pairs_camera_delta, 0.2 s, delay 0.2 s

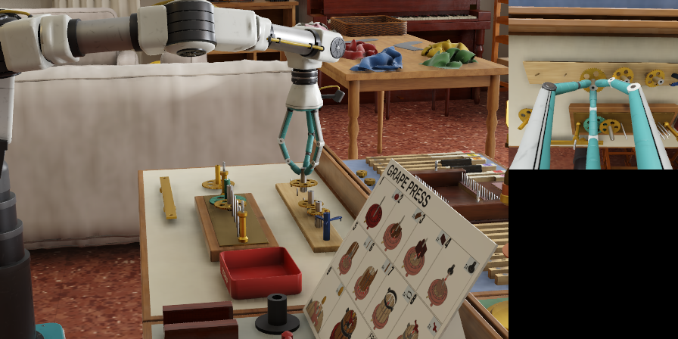R 115 0 1970, 1 97 26, -36 24 -90, 9, tips 0 -11 199, 9 6 199, -10 6 199. Camera 616, -2 -97 -26

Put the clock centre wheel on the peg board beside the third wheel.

position x=+1 y=+7 z=+3 rotation rx=+0.1 ry=+0.1 rz=-0.4 grip=-9 thumb thumb_x=+0 thumb_y=+6 thumb_z=-2 index index_x=-6 index_y=-4 index_z=-3 middle middle_x=+7 middle_y=-4 middle_z=-3
